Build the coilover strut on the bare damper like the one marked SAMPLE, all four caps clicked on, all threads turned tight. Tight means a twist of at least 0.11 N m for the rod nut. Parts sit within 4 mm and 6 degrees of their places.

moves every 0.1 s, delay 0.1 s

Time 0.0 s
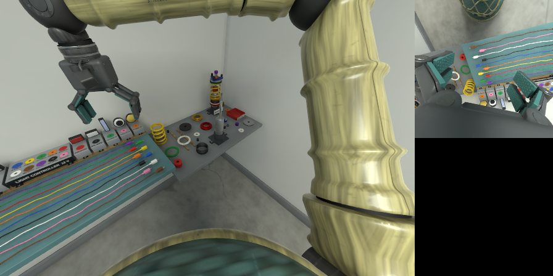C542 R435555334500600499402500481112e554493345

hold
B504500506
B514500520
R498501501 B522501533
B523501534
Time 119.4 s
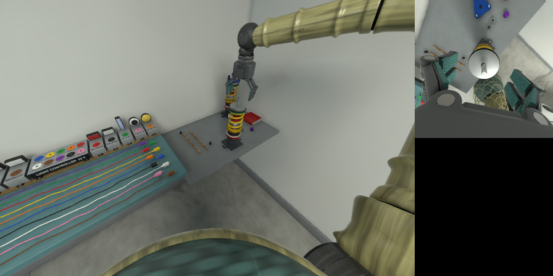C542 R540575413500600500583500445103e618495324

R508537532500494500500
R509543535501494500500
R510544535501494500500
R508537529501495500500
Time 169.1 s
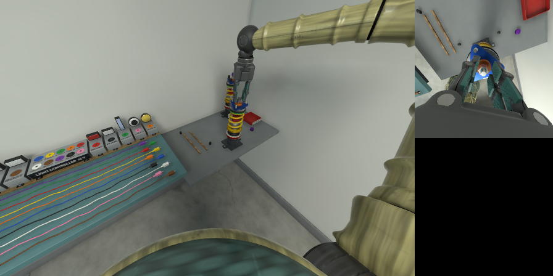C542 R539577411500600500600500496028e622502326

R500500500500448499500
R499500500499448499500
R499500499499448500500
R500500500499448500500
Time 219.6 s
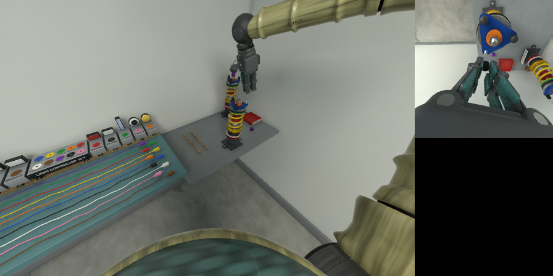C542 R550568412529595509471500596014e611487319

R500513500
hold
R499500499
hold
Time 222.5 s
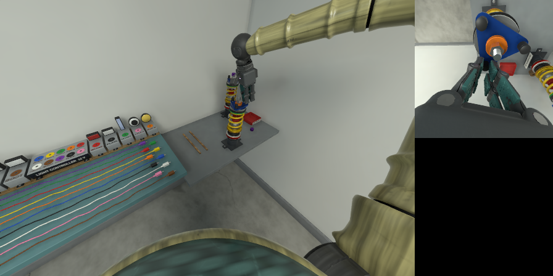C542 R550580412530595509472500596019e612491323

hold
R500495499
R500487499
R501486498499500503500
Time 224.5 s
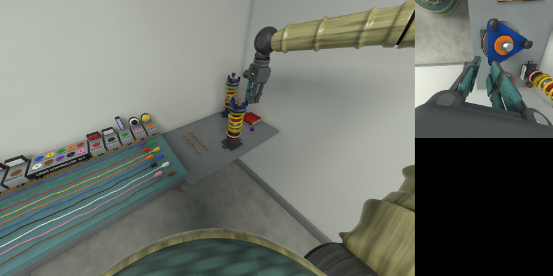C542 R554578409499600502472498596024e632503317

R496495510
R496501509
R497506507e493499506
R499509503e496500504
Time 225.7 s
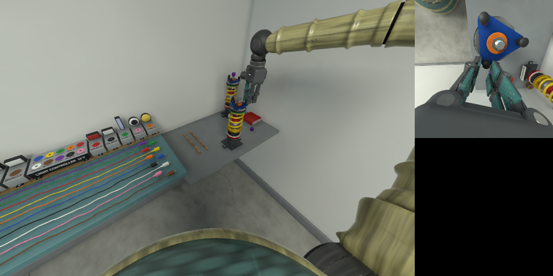C542 R553580413500600500472500596022e628502321

hold
hold
R499498500
R499496501
R499496501
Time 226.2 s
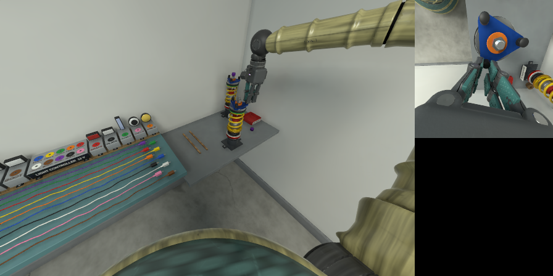C542 R553580413500600500472500596014e628502321

hold
hold
R500497499500500501524
hold
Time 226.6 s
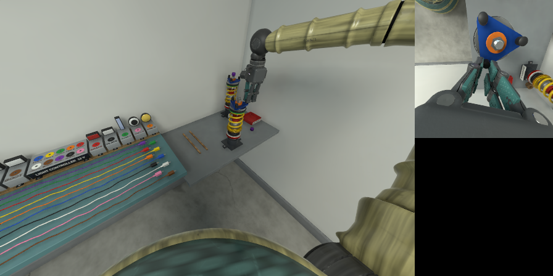C542 R553580413501600500471500596014e627502321

R500498499500500500500
R499500500
R499499500
R500488500
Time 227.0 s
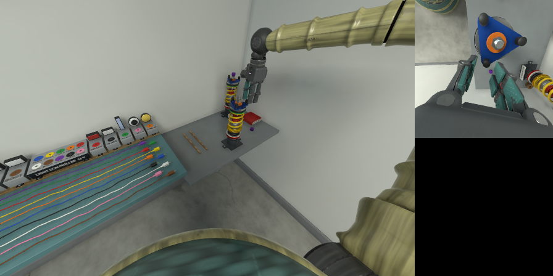C542 R553579413500600500471500596038e628502321

R500478501
R503482504
R507496508
R513517515
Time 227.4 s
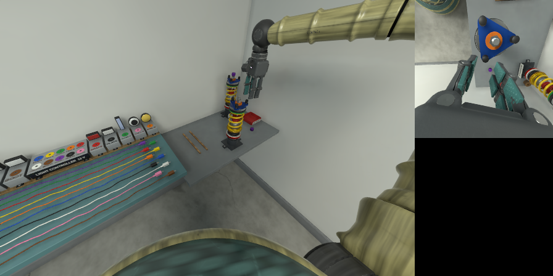C542 R554573414500600500471500596038e627501320

R517535520
R518545523
R519546523e501518516
R516538519501501500500
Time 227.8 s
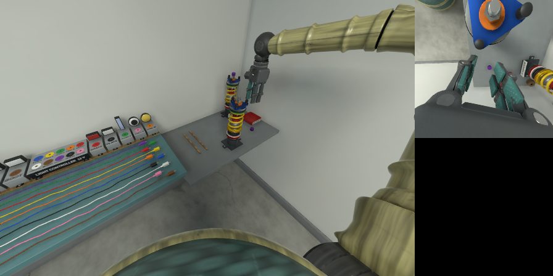C542 R560586422500600500471501596038e628507325

R511528514
R509521511
R509521510
R512530515500500500500
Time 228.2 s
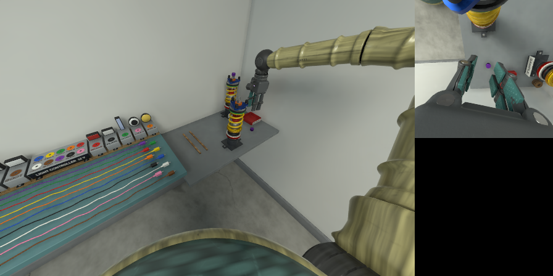C542 R566600429500600500472500596038e628513330

R517541520
R520548524
R520549524
R516546519
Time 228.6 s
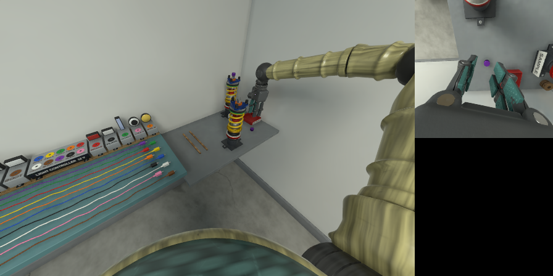C542 R573617437500600499472501596038e627522337

R510540513e495518513
R505529506e496511509
R501517502
R499507500
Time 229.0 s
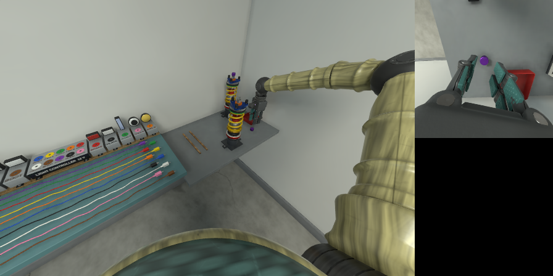C542 R579635444500600499473501596038e625531343

hold
hold
hold
hold
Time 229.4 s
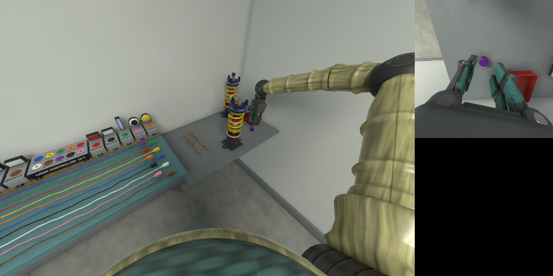C542 R579637444500600500473500596038e625532344

R500511499
R499522499
R499527500
R499526500
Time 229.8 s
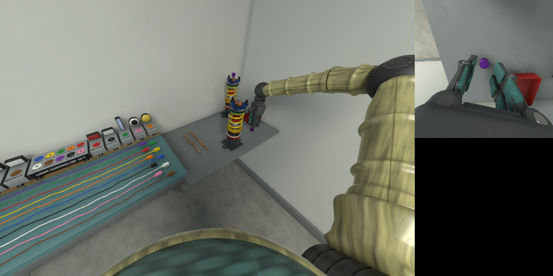C542 R579642444500600500473500596038e625534345

R500519499
R500511500
R499504500
hold
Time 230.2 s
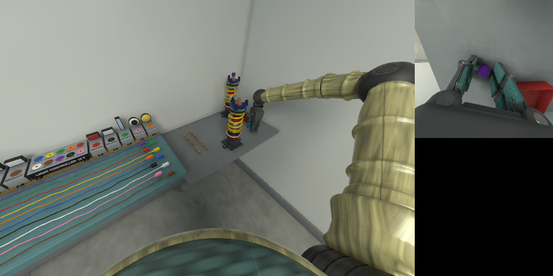C542 R579651444500600500473500596038e624538347

hold
hold
R500499500500501500473
hold
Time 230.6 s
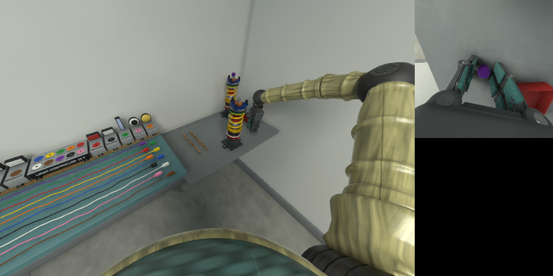C542 R578651444500600500473500596038e624538347

hold
hold
R500492499
R500479499
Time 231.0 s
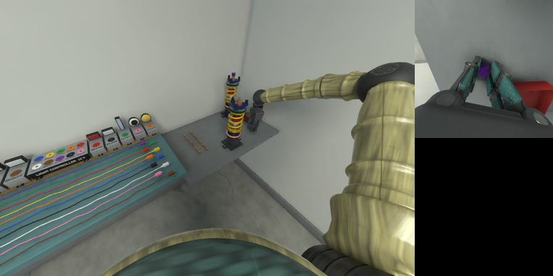C542 R579651444500600500474500596022e624538347

R499463500
R499451500e502478488
R499443499e501475487
R499439499e501476487
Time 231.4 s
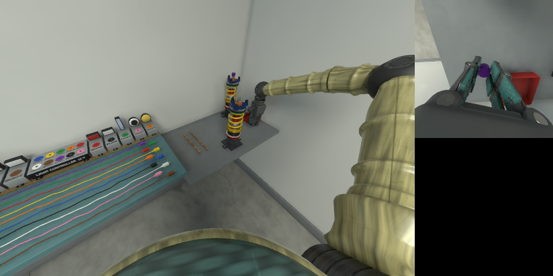C542 R579640444500600500473500596022e625532343

R498438499500499500500e501477487
R496439497
R492440493
R486441488
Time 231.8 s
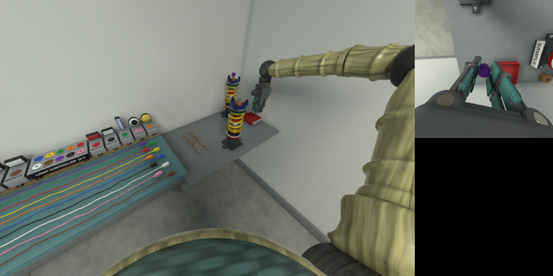C542 R578610443499600501472499596022e626521337

R481447484499499499500
R477455481
R479467483
R485479488
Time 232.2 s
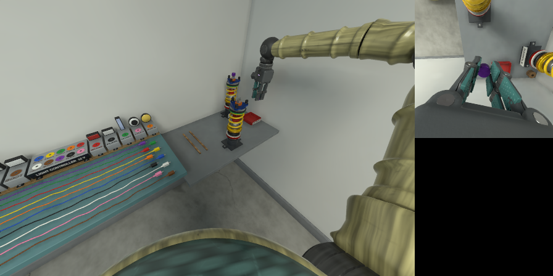C542 R570586437500600500471500596022e626511331

R485484488e496489494
R481481484e496487492
R473474477e495483489
R464470470500499500500e493480488
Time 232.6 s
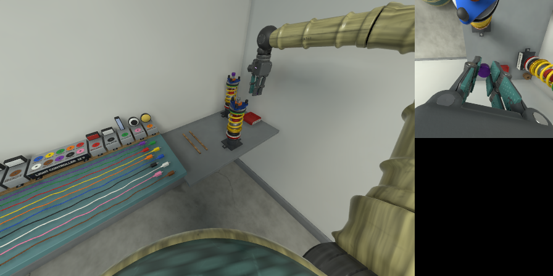C542 R563577430500600500471500596022e624506328

R459472467e492480488
R458479466e491482490
R464489470e492486492
R473497478e494492496
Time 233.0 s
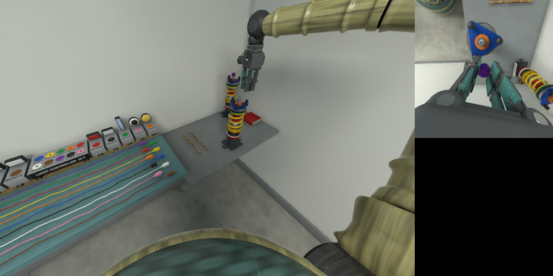C542 R549567419501600501471500596022e621497323

R484505488e498498499
R494512496e500502502
R499512500500499501500e502503502
hold
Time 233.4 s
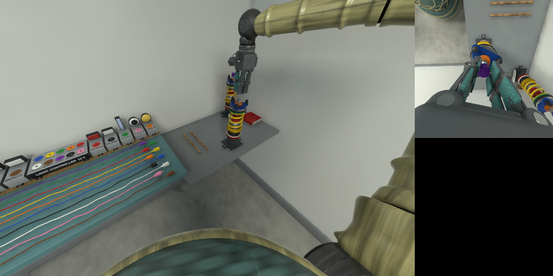C542 R539567410501600500471500596022e619495322

R500500499500500500500
hold
hold
R500501501
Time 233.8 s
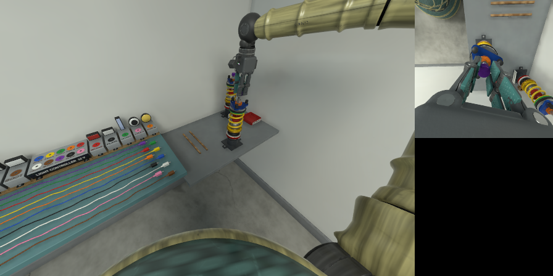C542 R539569410500600500470500595022e619495322

R500503501
R500504500
R500505499
R499505499
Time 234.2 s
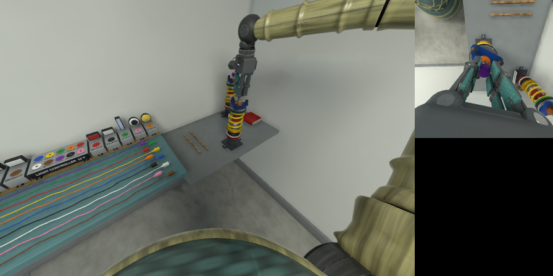C542 R539570410500600500470500595022e619496323

R499505500
hold
R500501500
hold
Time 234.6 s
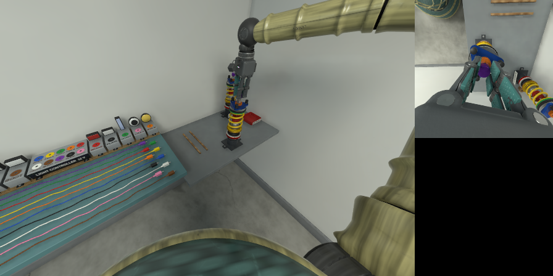C542 R539572410500600500470500595022e619496323

hold
R499503499
R499507499
R500509500
